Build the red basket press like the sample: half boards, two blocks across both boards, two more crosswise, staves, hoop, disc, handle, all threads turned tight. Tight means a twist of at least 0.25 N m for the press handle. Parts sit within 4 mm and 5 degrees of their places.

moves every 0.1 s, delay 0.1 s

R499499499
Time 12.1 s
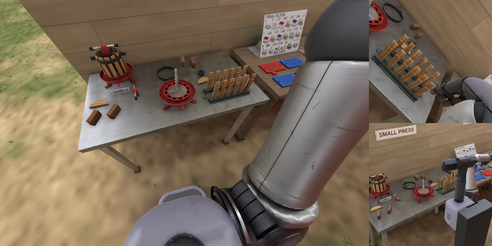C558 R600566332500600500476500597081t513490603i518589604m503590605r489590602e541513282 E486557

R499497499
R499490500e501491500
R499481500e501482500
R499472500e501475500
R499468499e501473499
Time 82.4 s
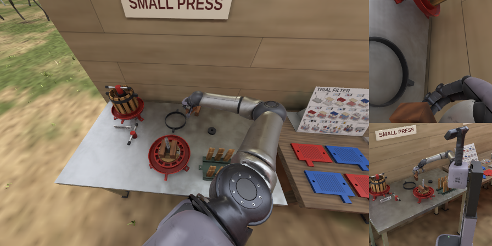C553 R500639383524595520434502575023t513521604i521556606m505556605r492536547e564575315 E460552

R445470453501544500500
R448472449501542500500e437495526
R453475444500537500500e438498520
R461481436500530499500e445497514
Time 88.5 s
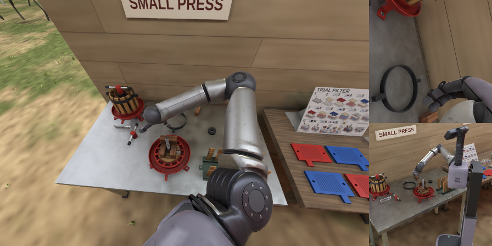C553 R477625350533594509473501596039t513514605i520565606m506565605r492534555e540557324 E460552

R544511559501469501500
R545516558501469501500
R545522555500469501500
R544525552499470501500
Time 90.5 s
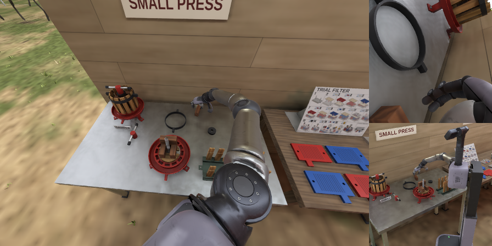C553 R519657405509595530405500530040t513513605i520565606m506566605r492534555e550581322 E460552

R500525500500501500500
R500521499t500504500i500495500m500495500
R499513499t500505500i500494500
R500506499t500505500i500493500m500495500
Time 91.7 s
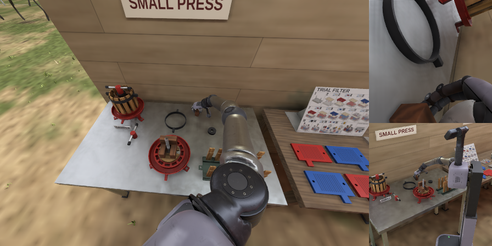C553 R519668405510595529405500532024t512519604i520555605m505556605r492534554e543590323 E460552

hold
R499496498r500500498
R499485497500499500500r500500498
R500471492500496500500
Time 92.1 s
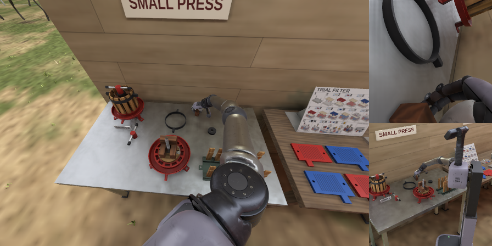C553 R519667405510595529405500532023t512520604i521555605m506556605r492534551e543590323 E460552

R502461475501487500500r500500498
R504457456500477500500
R505457441500470500500r500501498
R505458435500466500500
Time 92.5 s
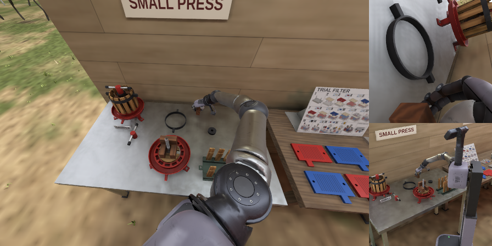C553 R520655396505595531401501514023t512520604i521555605m506556605r492534549e555579319 E460552

R505459434500465500500
R504459434500465500500
R504459435500465500500r500501499e534501465
R504460435500464500500
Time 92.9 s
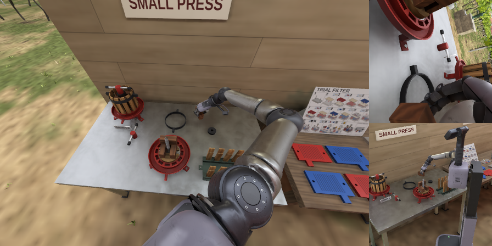C553 R521639371490595531405500468023t512520604i521555605m506556605r492535548e576576303 E460552

R502464433499463499500
R498467432499463500500
R492474430499463500500
R487479430500463500500
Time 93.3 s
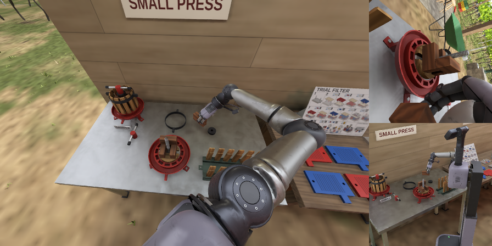C553 R520627347478595524428501431023t512520604i521555605m506556605r492536547e583577293 E460552

R481487430500463500500
R476492431499464500500
R468497433499465500500
R461499438499468500500
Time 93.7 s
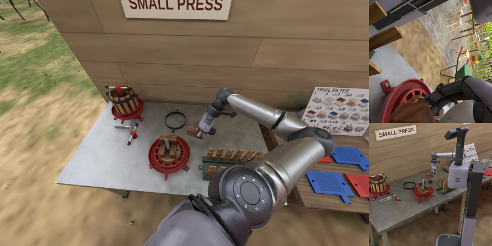C553 R513624323471595513463501407023t512520604i521555605m506556605r492536547e585577291 E460552

R449500449499474500500
R440500463499481500500
R433501479499489500500
R434504492
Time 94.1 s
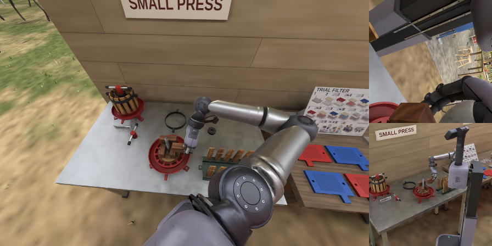C553 R496624309469595505487501401023t512520604i521555605m506556605r492536547e579576300 E460552

R451511503
R473517509
R490515509
hold
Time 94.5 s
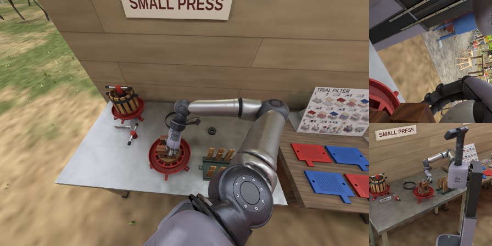C553 R481629310469595504489500401023t512520604i521555605m506556605r492536547e565573315 E460552

hold
hold
hold
hold
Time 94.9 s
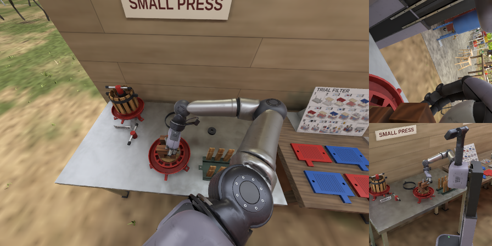C553 R481630310468595504489500401023t512520604i521555605m506556605r492536547e564573315 E460552

R500500500
R501502502500499502500
R501504503500499503500
R501504504500498503500
R501505503501499502500
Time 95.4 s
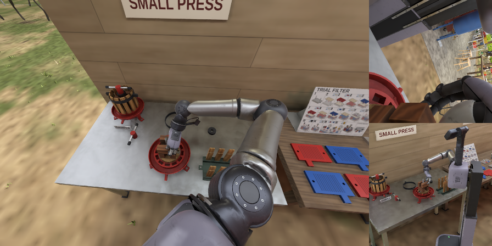C553 R481631311466594503490500400023t512520604i521555605m506556605r492536547e564573315 E460552

R500505501
R500506500
hold
R500502499
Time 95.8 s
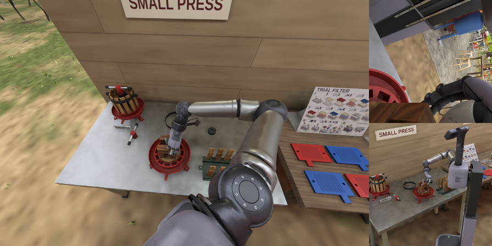C553 R481633312465594504491501400023t512520604i521555605m506556605r492536547e565574314 E460552

hold
hold
hold
R499500499t502511498i499494499m500495498
Rt500502500i500499500m500499500
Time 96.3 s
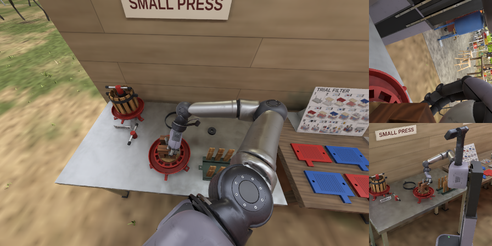C553 R482633312465594504491501400024t513520604i521555605m506556605r492536547e565574314 E460552

Rt500499500i500501500m500501500
Rt500498500i500503500m500503500
R499495500t500497500i500504500m500504500
R499490500t500496500i500507500m500506500r500500501
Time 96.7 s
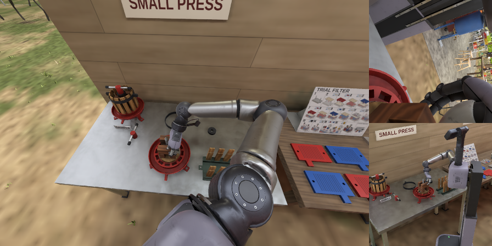C553 R481633312465594504491501400028t513517604i521557606m506558605r492536547e564574314 E460552

R500482499t500498500r500499504
R500476499i499503500r500498505
R499469499t500501500r500498505
R499465499t500506500i499494500m500495500r500499505
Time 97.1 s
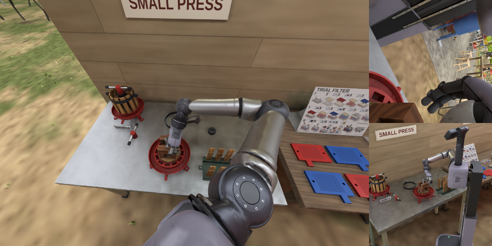C553 R482627312465594504491501400036t513515604i520563606m506563605r492534551e565573314 E460552

R499468499
R499475499t500505500i500494500m500495500
R499485499499500500500t500502500i500498500m500498500
Rt500504499i500496499m499497499
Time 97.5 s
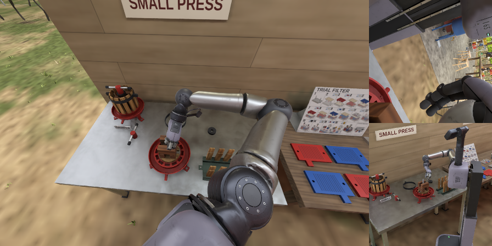C553 R481616312465594504491501400024t513521604i520557606m506558605r492533556e566571313 E460552

Rt500502500i500499500m500498500
Rt500504499i500497499m500498499
Rt501508498i500496499m500496499r500500498
Rt500500501i500501500m500500501r500501500
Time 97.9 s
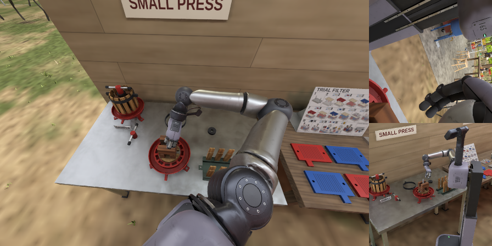C553 R481616312465594503491500400019t513524604i520554605m506555605r492533556e566571313 E460552

Rm500501501
R499500500t499496501r500500501
hold
hold
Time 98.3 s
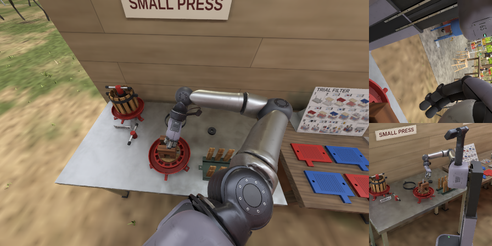C553 R481616312465594503491500400020t513523604i520556605m505556605r492534556e566571313 E460552

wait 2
B500502498
B501507492
B501515482
B502523472
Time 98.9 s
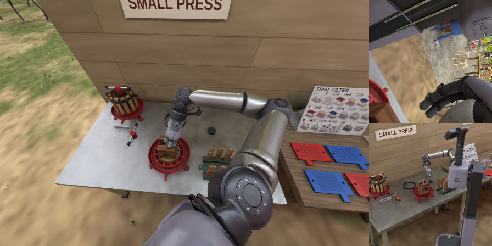C553 R481616312465594503491500400020t513523604i520556605m505556605r492534556e565571313 E460552

B503531463
B504538454
B505545446
B506550439
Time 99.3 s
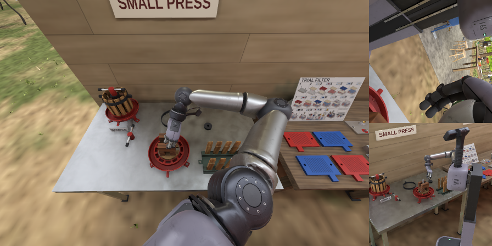C553 R481616312465594503491500400020t513523604i520556605m505556605r492534556e565571310 E460552

B506555433
B507560428
B508564423
B509566419
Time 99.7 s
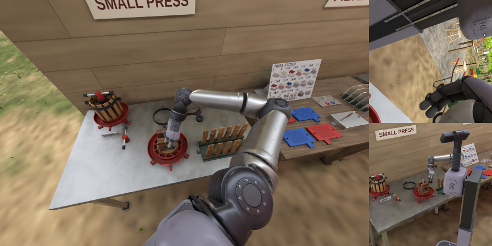C553 R481616312465593503491500400020t513523604i520556605m505556605r492534556e565571309 E460552

B509568417
B510569416
B510569416
B509568418
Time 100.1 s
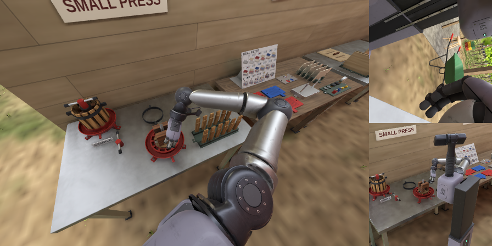C553 R481616312465593503491500400020t513523604i520556605m505556605r492534556e565571310 E460552

B509566420
B508563423
B508559428
B507555434
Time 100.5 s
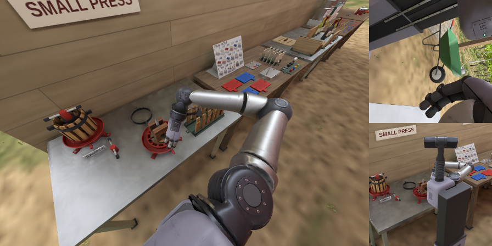C553 R481616312465594503491500400020t513523604i520556605m505556605r492534556e566571311 E460552

B506549440
B504543447
B503536455
B503530464
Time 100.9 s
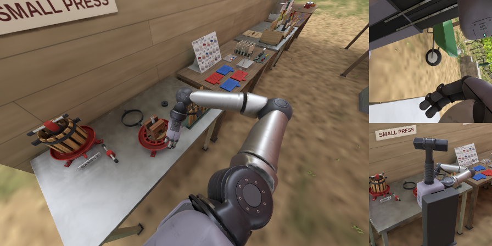C553 R482616312465594503491500400020t513523604i520556605m505556605r492534556e567571314 E460552

B502522474
B501514483
hold
hold
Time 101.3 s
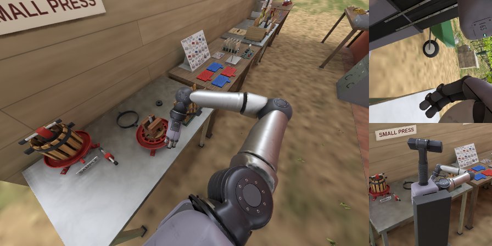C553 R482616312465594503491500400020t513523604i520556605m505556605r492534556e567571314 E460552

hold
hold
hold
hold
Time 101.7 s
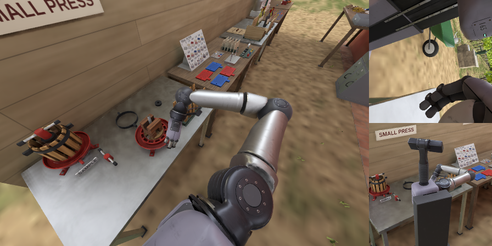C553 R481616312465594503491500400020t513523604i520556605m505556605r492534556e566571313 E460552

hold
hold
hold
R498500502500502499500
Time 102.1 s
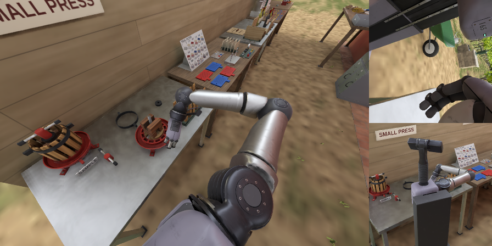C553 R481616312465594503491500400020t513523604i520556605m505556605r492534556e566571313 E460552

R497502508499509497500
R495505520498519494500
R493509533496530491500
R493512547494541488500
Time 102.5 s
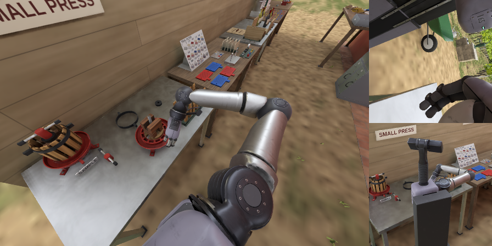C553 R481617317470595506477499403020t513523604i520556605m505556605r492534556e565571314 E460552

R495515558493551486500e494493504
R499516569492559486500e494491504
R505515577492564487500e494490504
R512513582492567490500e493491504
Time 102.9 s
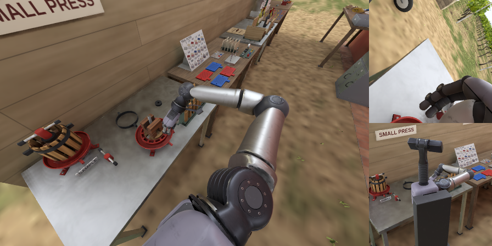C553 R480623338491599509424500435020t513523604i520556605m505556605r492534556e563569316 E460552

R519509584493567493500e495490502
R526504582495564497500e496490502
R530499576497559500500e497490501
R531495567499551502500e498491500
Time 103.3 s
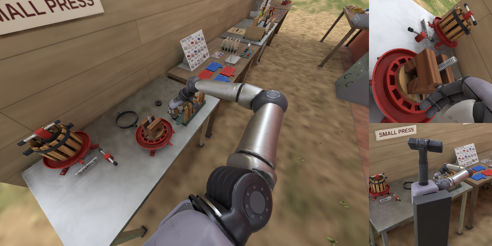C553 R487626367504600501400504508020t512523604i520556605m505556605r492534556e561565316 E460552

R528493554501541503500e498492500
R522493539502529503500
R514495523502517502500
R506497510501508501500
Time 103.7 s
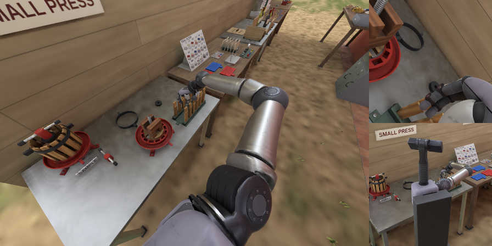C553 R496624384501600499414501550020t512523604i520556605m505556605r492534556e560563317 E460552

hold
hold
hold
hold
hold
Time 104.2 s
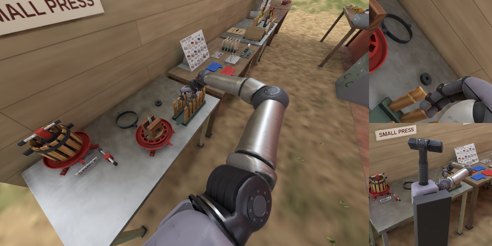C553 R497624387500600500417500556020t512523604i520556605m505556605r492534556e560563317 E460552

R500497498
R500495498
hold
hold
hold
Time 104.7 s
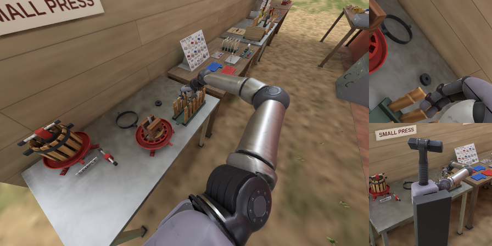C553 R497623386500600500417500556020t512523604i520556605m505556605r492534556e560563316 E460552

R500511500
R501524500
R501535500
R500537500
R500535499
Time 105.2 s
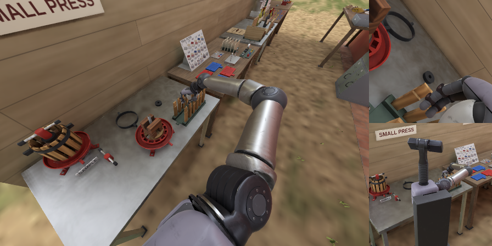C553 R498630387500600500417500556020t512523604i520556605m505556605r492534556e559564317 E460552

R500530499t500504500i500496500m500495500
R500519499t500505500i500495500m500494500
R500509499i500495500m500494500
Rt500504500i500495500m500494500
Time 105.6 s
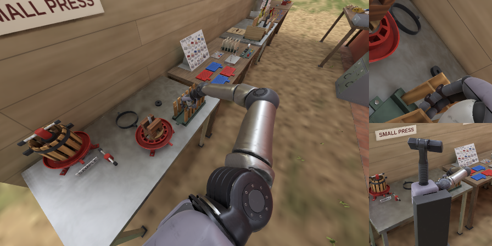C553 R498641387500600500417500556014t513526604i520553605m505552606r492534556e556567319 E460552

Rt500504500i500495500m500494500
Rt500504500i500494500m500494500
Rt500499500i500494500m500499499
Rt500503499i500498499m500498498
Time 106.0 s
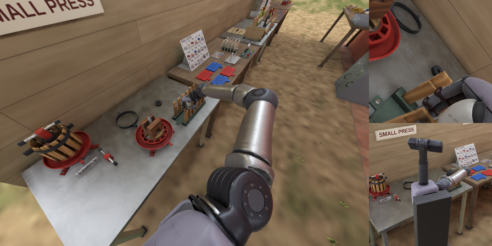C553 R498641387500600500417500556006t513529605i520547606m506546606r492534556e556567319 E460552

Rt501508497i499498498m499496497r500500499
Rt501514496i499498498m499494498r500500497
Ri499496498
Ri499495498
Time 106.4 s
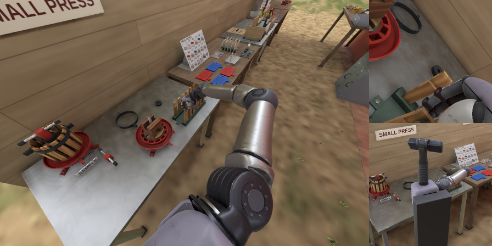C553 R498642387500600500417500556004t513530604i520547605m505545605r492534554e556567319 E460552

Ri499494498m500494497r500500498
Rr500500498
R499500499r500500498
hold
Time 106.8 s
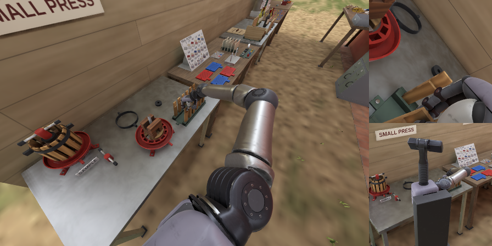C553 R498641387500600500417500556004t513530605i520546605m506545605r492534551e556567319 E460552

Rr500500498
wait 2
R500486499r500501498
R499472497500501500500
R492460487501507500500
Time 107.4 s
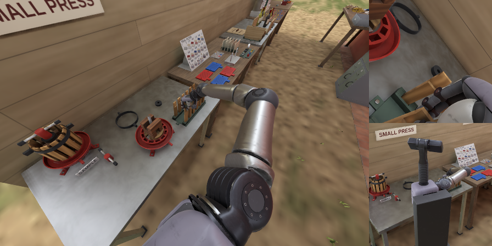C553 R498638387500600500417500556004t513530605i520546605m506545605r492535548e557566318 E460552

R484459474500514500500e520486486
R476466462500521500500t501512496r500501499e518487486
R472475455500525500500e514493489
R468481451501528500500e505491495
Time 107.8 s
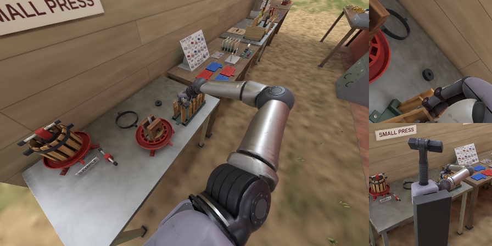C553 R491626376500600500431501572004t513530605i520546605m506545605r492536547e563561314 E460552

R464482447501532501500e492483501
R459481444501535501500e475470508
R456483442501537501500
R453486442501537501500
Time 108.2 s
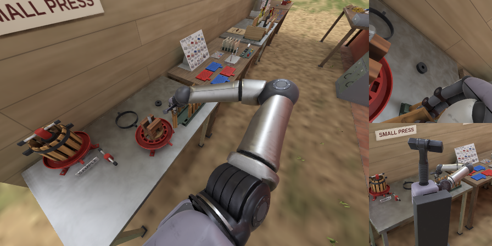C553 R478620357500600501465499594004t513530605i520546605m506545605r492536547e556552316 E460552

R450490443501537501500
R447493446500537501500
R443496450500537500500e401478500
R439498457500538500500e400492493
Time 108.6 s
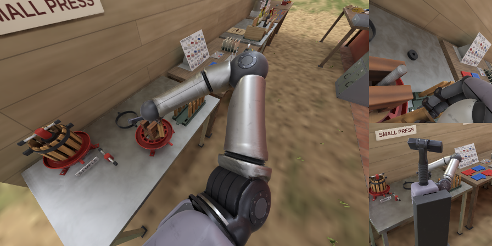C553 R463617340500600502503498600004t513530605i520546605m506545605r492536547e534540319 E460552

R434500468500538500500e403505487
R438503484500535501500e417515485
R454507505500527501500e442521489
R476511520500518501500e469520496
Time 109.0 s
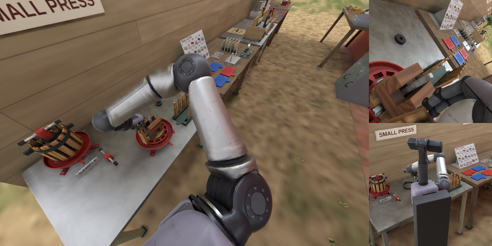C553 R442618331501600501546498589004t513530605i520546605m506545605r492536547e501540316 E460552

R498512527501509501500e492515503
R509510522
R509506513501501500500
R504502504500500500500
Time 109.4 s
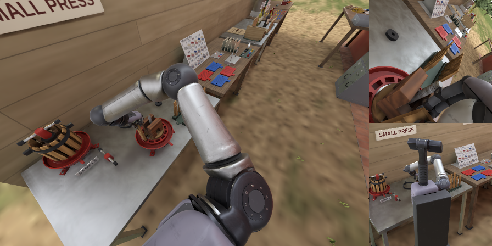C553 R439622339501600502556498583004t513530605i520546605m506545605r492536547e494546315 E460552

hold
hold
hold
R500498498500499500500
R501496497500496500500
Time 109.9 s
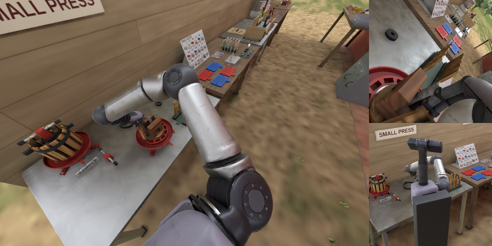C553 R440622340501600501556498583004t513530605i520546605m506545605r492536547e494546316 E460552

R502496496501494500500
R502498497501495500500
R501501498
R500504499500499500500m499495498
